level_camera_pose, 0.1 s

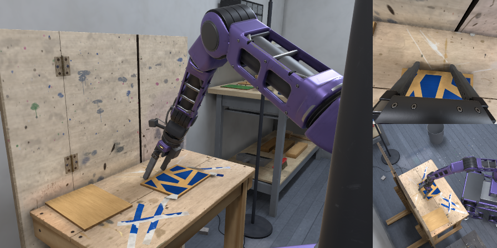R -99 420 934, -39 88 28, 56 -1 83, 80. Camera 436, 0 26 97, 100 -1 0
R475605484461588528556499583080

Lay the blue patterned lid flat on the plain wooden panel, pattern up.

R482605479461588528556499583080
